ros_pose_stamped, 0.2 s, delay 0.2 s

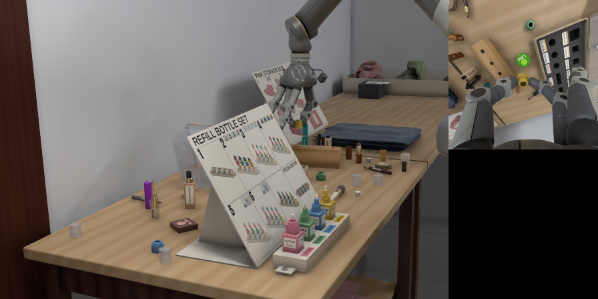R 623 -179 162, 3 4 -100, 41 91 5, 20, tips 0 -23 175, 30 102 174, 0 20 178, -30 108 170. Base. Camera -64 1630 543, 45 -86 -24, -89 -46 -3
pose: {position: {x: 0.6226, y: -0.1791, z: 0.1622}, orientation: {x: 0.212, y: 0.977, z: 0.022, w: 0.012}}
gripper: {position: 0.0204}
thumb: {thumb_x: 0.0000, thumb_y: -0.0233, thumb_z: 0.1751}
index: {index_x: 0.0303, index_y: 0.1022, index_z: 0.1738}
middle: {middle_x: 0.0000, middle_y: 0.0203, middle_z: 0.1775}
ring: {ring_x: -0.0303, ring_y: 0.1078, ring_z: 0.1704}
base: {forward: 0.0000, left: 0.0000, turn_left: 0.000}

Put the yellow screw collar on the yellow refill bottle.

pose: {position: {x: 0.5644, y: -0.0991, z: 0.1763}, orientation: {x: 0.018, y: 1.000, z: 0.023, w: 0.003}}
gripper: {position: 0.0054}
thumb: {thumb_x: 0.0000, thumb_y: -0.0050, thumb_z: 0.1683}
index: {index_x: 0.0303, index_y: 0.1076, index_z: 0.1702}
middle: {middle_x: 0.0000, middle_y: -0.0077, middle_z: 0.1655}
ring: {ring_x: -0.0303, ring_y: 0.1074, ring_z: 0.1707}
